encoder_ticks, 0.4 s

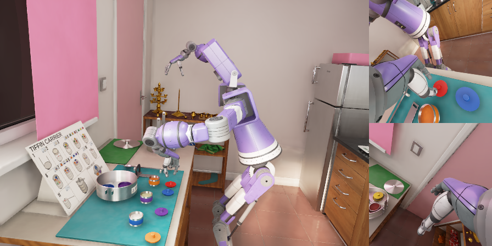R joints 19 124 33 89 115 -76 17, 463 -370 480, 0 0 -100, 100 0 0, 96, tips 15 -12 123, 21 106 124, 4 106 125, -13 107 122. L joints 91 76 -80 88 116 -97 -123, 354 392 70, 0 -1 -100, 70 72 0, 16, tips 15 -25 124, 15 -69 126, 7 -44 74, -10 -40 66. Torso joints 443. Base. Camera 197 1581 623, 9 -97 -24, -99 -10 6
2266,3457,2418,3061,3359,1179,2242,96,15,-12,123,21,106,124,4,106,125,-13,107,122,3088,2913,1137,3053,3369,939,645,16,15,-25,124,15,-69,126,7,-44,74,-10,-40,66,443,0,0,2048

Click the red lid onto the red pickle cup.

2266,3457,2418,3061,3359,1179,2242,96,15,-12,123,21,106,124,4,106,125,-13,107,122,3074,2905,1132,3043,3356,947,628,16,15,-26,124,15,-68,125,6,-44,74,-10,-40,66,443,0,0,2048
